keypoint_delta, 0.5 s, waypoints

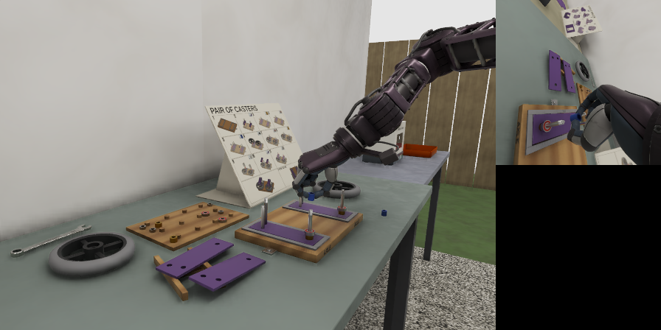R 121 201 642, -16 96 25, -98 -11 -19, 3, tips 15 27 90, 15 47 92, 5 38 55, -9 36 49, -18 34 44. Base. Camera 307, 0 21 98, 100 -1 0

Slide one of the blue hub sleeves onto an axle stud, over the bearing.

R501519500494500499503501501t501504498i501495498m500500500r500500500l500500500 B500500500
